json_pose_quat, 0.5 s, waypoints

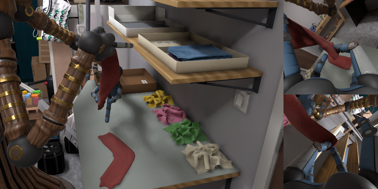R 475 -128 1276, 23 94 -24, 6 23 97, 0, tips 0 -10 180, 116 0 177, -3 9 181, -115 0 177. L 468 -85 987, -33 -92 -20, -94 34 0, 37, tips 0 28 179, 146 0 157, 0 -28 179, -145 0 158. Camera 379 -1275 1552, 21 89 -41, 98 -22 3
{"right": {"position": [0.475, -0.128, 1.276], "rotation": [0.074, 0.097, 0.782, 0.611], "gripper": 0.000, "thumb": [0.000, -0.010, 0.180], "index": [0.116, 0.000, 0.177], "middle": [-0.003, 0.009, 0.181], "ring": [-0.115, 0.000, 0.177]}, "left": {"position": [0.468, -0.085, 0.987], "rotation": [0.517, 0.444, -0.635, 0.364], "gripper": 0.037, "thumb": [0.000, 0.028, 0.179], "index": [0.146, 0.000, 0.157], "middle": [0.000, -0.028, 0.179], "ring": [-0.145, 0.000, 0.158]}}

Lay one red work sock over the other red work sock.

{"right": {"thumb": [0.000, 0.022, 0.157], "index": [0.115, 0.000, 0.177], "middle": [0.000, -0.035, 0.144]}, "left": {"gripper": 0.020, "thumb": [0.000, 0.019, 0.179], "index": [0.146, 0.000, 0.158], "middle": [0.000, -0.018, 0.179]}}
